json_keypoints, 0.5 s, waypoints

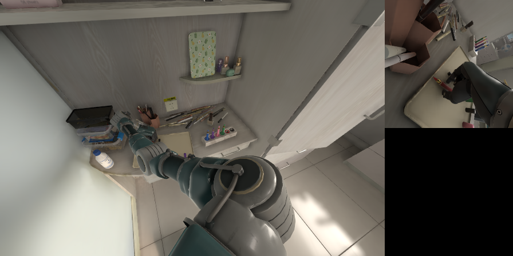R 586 -295 21, -17 11 -98, -54 -84 0, 10, tips 15 29 124, 15 63 126, 7 44 74, -10 40 66, -21 39 59. Base. Head -53 47. Camera 103 -66 656, 41 -54 -74, -80 -60 0
{"arm": {"points": [606.6, -307.9, 138.5, 594.1, -282.3, 20.9, 578.0, -307.2, 21.0], "thumb": [15.2, 29.0, 124.3], "index": [15.2, 63.4, 126.0], "middle": [6.7, 43.7, 73.7], "ring": [-9.8, 40.3, 66.0], "little": [-21.2, 39.3, 59.4]}, "base": [0.0, 0.0, 0.000], "head": [-0.924, 0.825]}

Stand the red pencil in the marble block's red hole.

{"arm": {"points": [605.9, -308.6, 134.6, 591.0, -286.9, 17.1, 580.1, -303.9, 17.1], "thumb": [15.3, 36.1, 124.3], "index": [16.5, 52.7, 125.2], "middle": [6.6, 43.7, 73.7], "ring": [-9.9, 40.9, 65.1], "little": [-21.4, 39.7, 59.0]}, "base": [-0.1, 0.0, 0.000]}
